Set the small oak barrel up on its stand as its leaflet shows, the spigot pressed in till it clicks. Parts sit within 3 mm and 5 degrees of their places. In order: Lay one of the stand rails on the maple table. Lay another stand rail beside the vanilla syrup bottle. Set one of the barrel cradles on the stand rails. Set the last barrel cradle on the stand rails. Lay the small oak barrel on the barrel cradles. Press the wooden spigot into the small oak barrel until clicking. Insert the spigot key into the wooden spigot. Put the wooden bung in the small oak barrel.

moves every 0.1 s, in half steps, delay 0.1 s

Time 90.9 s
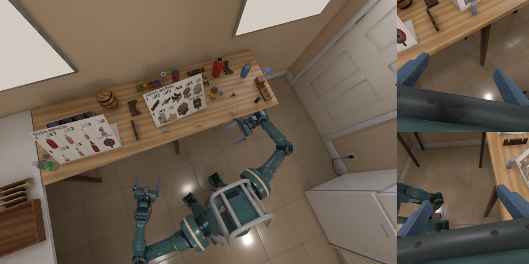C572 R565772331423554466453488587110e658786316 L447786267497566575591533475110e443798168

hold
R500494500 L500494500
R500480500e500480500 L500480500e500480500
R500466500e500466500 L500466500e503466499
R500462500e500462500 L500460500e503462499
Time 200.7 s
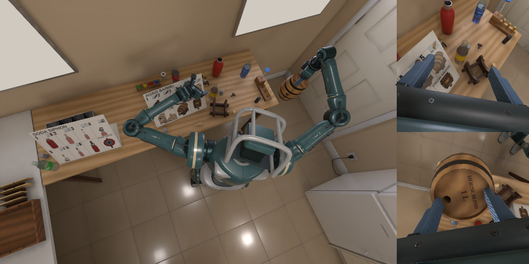C572 R662726402500600500432500426069e678697334 L522752402549564559577500436090e435730327

B501498497
B500499498
hold
hold
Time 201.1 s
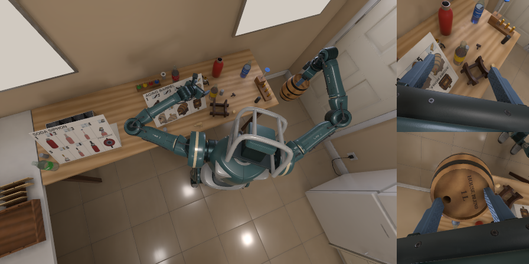C572 R663726401500600500432500427069e679697333 L523752403549564559577500436090e436730328

hold
hold
R500500500
Re496484493
Re489468487
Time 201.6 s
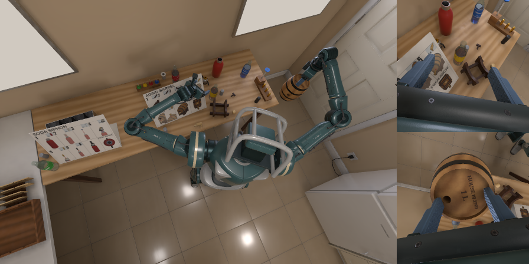C572 R663727401500600500432500427069e679697333 L523752403549564559577500436090e436730328

R499492498e485462486
Re484464489
Re482464489
Re480466490
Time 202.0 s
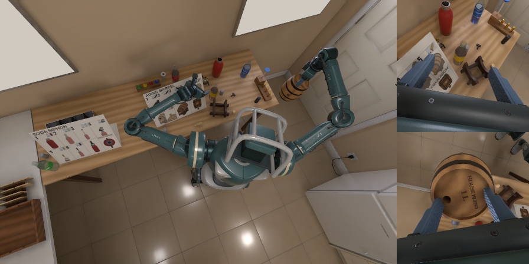C572 R663727401499600500432499427069e675688330 L523752403549564559577500436090e436730328

Re477466489
R499494498e475466489
Re474466492
R501494497
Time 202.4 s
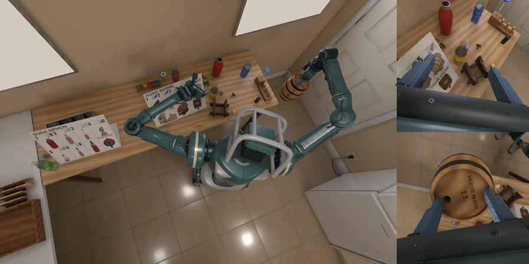C572 R663727401499600499432499427069e671681328 L523752403549564559577500436090e436730328

hold
hold
hold
hold
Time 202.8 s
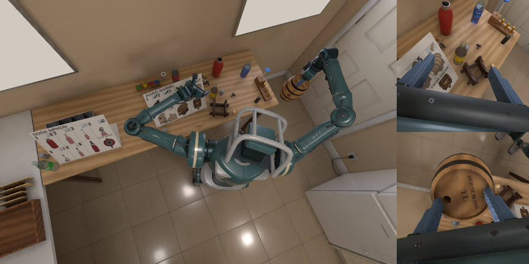C572 R663727401500600499432499427069e670681327 L523752403549564559577500436090e436730328

R492502501499502503500
R485512499496504506500
R474526498489508510500e504522520
R461538496484512514500e512538530
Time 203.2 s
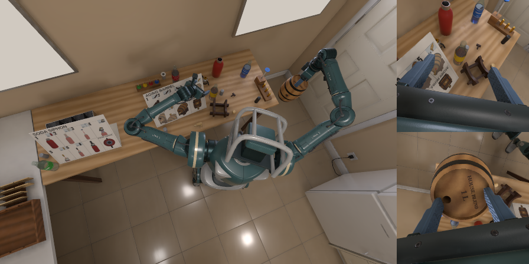C572 R660730401495600495430493429069e671683330 L523752402549564559577500436090e436730328

R451550497481516519500e515548533
R444556497480516521500e511546532
R442558496478518524500e504540530
R442558496479518526500e501536527
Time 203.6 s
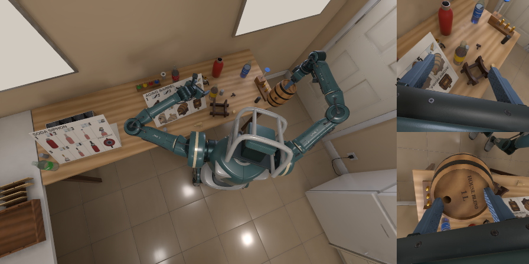C572 R650741401481597483425475439069e673691335 L523752403549564559577500436090e436730328

R441556499482518527500
R441556499482518527500
R443556500484516527500
R443558500484516528500
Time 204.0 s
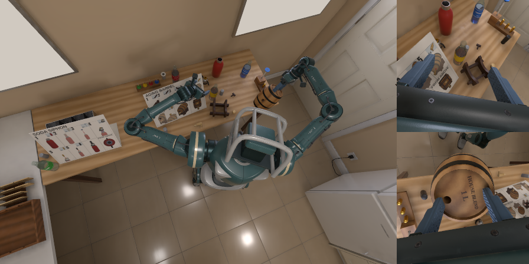C572 R636756400457586474425449457066e674701342 L523752403549564559577500436090e436730328

R441556501484518528500
R441554501484518528500
R443554500485516530500
R443556500487516532500
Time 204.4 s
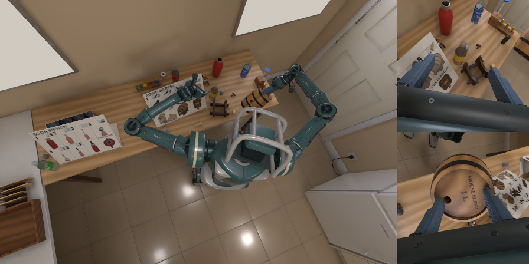C572 R623769401436571472434430473066e675712345 L523752403549564559577500436090e436730328

R444554502487516532500
R442554502488518533500
R442554502490518533500
R444552502492516532500e496558508
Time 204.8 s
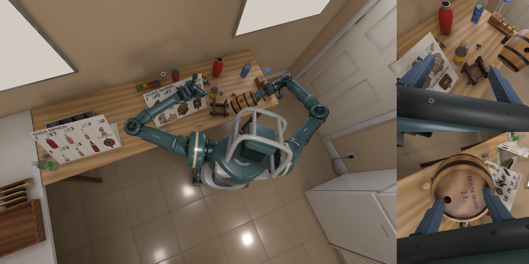C572 R612780402420555476447416486066e675721347 L523752403549564559577500436090e436730328

R444552502492516534500e489560512
R444552504492516534500e486564509
R444554504495516535500
R445550506497516535500
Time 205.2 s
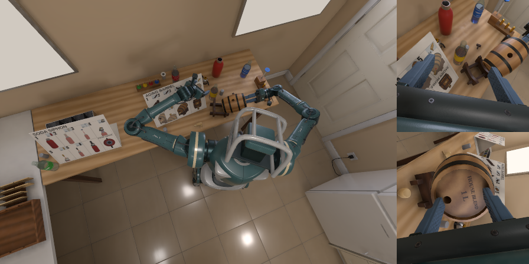C572 R600792403407533485467406497066e673735349 L523752403549564559577500436090e436731328

R446550503497516535500
R448546502496516533500
R456540502499514530500
R467530502500510525500
